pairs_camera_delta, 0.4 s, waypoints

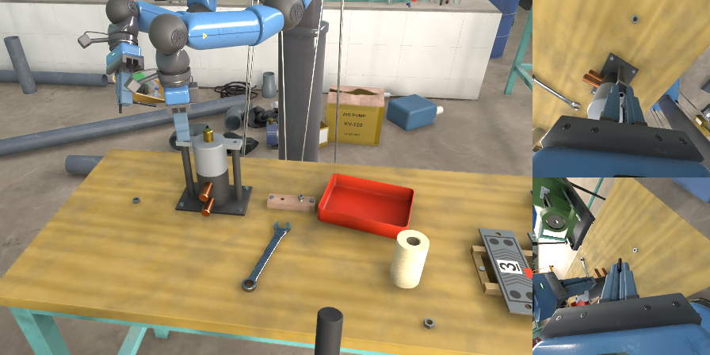R -336 -184 1023, 7 99 -11, -67 13 73, 5. L -189 -99 971, 1 82 58, -20 -57 80, 12. Base. Camera 662, -2 -81 -58

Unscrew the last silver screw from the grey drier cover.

R: position x=+0 y=-1 z=+0 rotation rx=+0.2 ry=-0.4 rz=+0.0 grip=-5 | L: position x=+0 y=-1 z=+0 rotation rx=-0.2 ry=-11.6 rz=-8.3 grip=+15
